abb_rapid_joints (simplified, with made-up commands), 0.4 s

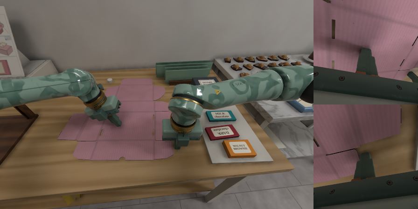R joints 109 35 -101 124 -123 97 -112, 430 -120 812, 1 0 -100, -15 -99 0, 0. L joints 110 35 -104 95 126 -73 67, 558 92 815, -3 -34 -94, -13 -93 34, 0. Torso joints 182. Base. Head -8 44. Camera 225 -20 1219, 71 -10 -69, -14 -99 -1
T_ROB_R: MoveAbsJ [109.5,34.8,-101.3,124.1,-123.3,97.5,-111.7], v10, fine, tool0;
T_ROB_R: g_MoveTo 0.0;
T_ROB_L: MoveAbsJ [110.1,34.7,-104.3,94.5,125.8,-72.8,66.9], v10, fine, tool0;
T_ROB_L: g_MoveTo 0.0;
Set_torso [182.2];
Set_base [0.0,0.0,0.0];
Set_head [-8.2,43.6];

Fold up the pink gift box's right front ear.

T_ROB_R: MoveAbsJ [109.7,32.8,-100.8,122.8,-122.8,97.8,-111.3], v20, fine, tool0;
T_ROB_L: MoveAbsJ [110.1,34.6,-106.1,94.5,125.4,-71.1,66.0], v20, fine, tool0;
T_ROB_L: g_MoveTo 0.3;
Set_torso [181.0];
Set_base [0.0,-0.3,0.0];
